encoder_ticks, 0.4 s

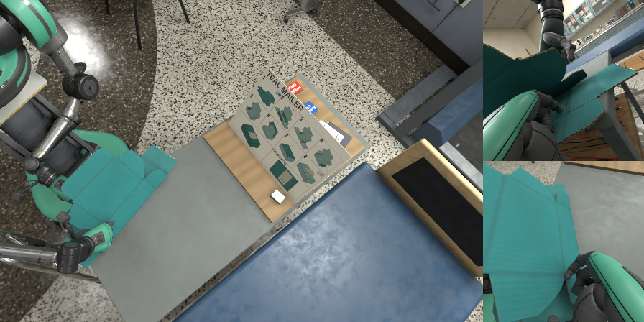R joints 72 35 -70 65 97 -83 -25, 514 -169 64, -54 -8 -84, 44 82 -37, 40, tips 15 8 118, 15 82 119, 6 44 75, -10 40 67, -22 39 59. L joints 26 2 -80 89 -50 -80 91, 412 -131 -13, 54 -5 -84, -84 -8 -54, 54, tips 15 0 125, 15 -94 125, 6 -44 74, -10 -40 66, -21 -39 60. Torso joints 239. Base. Camera 912 -121 1141, -11 37 -92, 84 53 12
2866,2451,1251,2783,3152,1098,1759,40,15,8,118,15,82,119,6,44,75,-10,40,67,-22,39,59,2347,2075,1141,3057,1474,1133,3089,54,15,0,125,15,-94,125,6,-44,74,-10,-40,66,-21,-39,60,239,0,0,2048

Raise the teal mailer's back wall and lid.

2861,2456,1242,2809,3131,1108,1752,43,16,7,118,15,89,120,6,43,74,-10,40,67,-21,39,59,2346,2073,1145,3052,1493,1141,3081,40,15,0,125,18,-74,126,6,-44,74,-10,-40,66,-21,-39,60,238,0,0,2048
